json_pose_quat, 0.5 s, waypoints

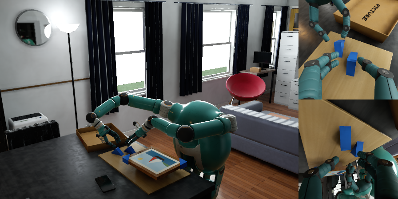R 437 -367 995, -34 59 -73, -92 -37 13, 45, tips 0 -31 146, 12 30 147, -12 30 147. L 368 -299 997, 30 -62 -72, -95 -27 -16, 45, tips 0 31 146, 12 -30 147, -12 -31 147. Base. Camera 1546 937 1772, -72 -64 -27, -67 75 -2
{"right": {"position": [0.437, -0.367, 0.995], "rotation": [0.154, -0.759, 0.538, 0.333], "gripper": 0.045, "thumb": [0.000, -0.031, 0.146], "index": [0.012, 0.030, 0.147], "middle": [-0.012, 0.030, 0.147]}, "left": {"position": [0.368, -0.299, 0.997], "rotation": [0.159, 0.721, -0.583, 0.338], "gripper": 0.045, "thumb": [0.000, 0.031, 0.146], "index": [0.012, -0.030, 0.147], "middle": [-0.012, -0.031, 0.147]}, "base": [0.000, 0.000, 0.000]}

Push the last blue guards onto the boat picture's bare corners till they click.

{"right": {"position": [0.438, -0.370, 0.969], "rotation": [0.142, -0.752, 0.550, 0.334], "thumb": [0.000, -0.032, 0.146]}, "left": {"position": [0.364, -0.301, 0.968], "rotation": [0.151, 0.716, -0.594, 0.334], "thumb": [0.000, 0.032, 0.146]}}
